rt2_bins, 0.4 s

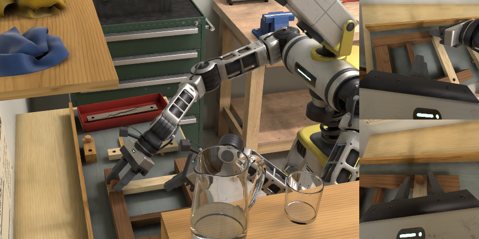R 697 0 938, 73 10 -67, 14 -99 0, 46. L 578 145 1004, 64 -38 -67, -50 -86 0, 0. Base. Camera 922 1231 1910, -28 -81 -52, -95 32 0

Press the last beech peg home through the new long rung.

0 126 126 144 128 128 128 149 128 128 128 128 128 128 255 128 128 128
